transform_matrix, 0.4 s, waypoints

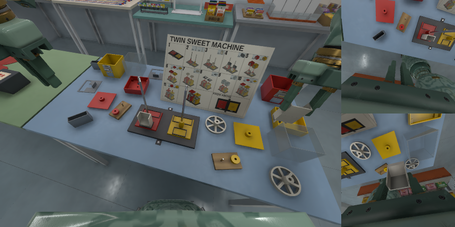R 398 -360 216, -38 12 -92, -31 -95 0, 49. L 415 289 301, -1 0 -100, -27 -96 0, 14. Base. Head 0 54. Camera 177 0 495, 59 0 -81, 0 -100 0
right matrix: 0.874 -0.310 -0.375 0.398 -0.285 -0.951 0.122 -0.360 -0.395 0.000 -0.919 0.216; gripper: 0.049
left matrix: 0.964 -0.266 -0.008 0.415 -0.266 -0.964 0.001 0.289 -0.008 0.001 -1.000 0.301; gripper: 0.014
base: 0.000 0.000 0.000
head: 0.001 0.941

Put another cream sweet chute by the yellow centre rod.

right matrix: 0.835 0.404 -0.373 0.325 0.372 -0.915 -0.158 -0.322 -0.405 -0.007 -0.914 0.202; gripper: 0.040
left matrix: 0.964 -0.266 -0.007 0.415 -0.266 -0.964 0.001 0.289 -0.007 0.000 -1.000 0.301
